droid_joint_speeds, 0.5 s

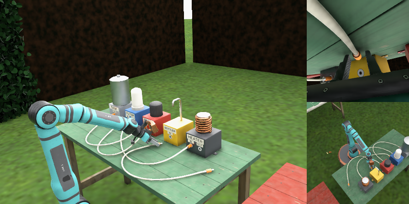R joints 9 -10 131 -54 25 71, 619 -171 19, 58 -45 -68, 61 79 0, 36. Camera -646 -1195 882, 73 59 -33, 61 -79 -7

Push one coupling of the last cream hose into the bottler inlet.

[0.00, 0.00, 0.00, -0.01, 0.02, 0.02, 1.00]
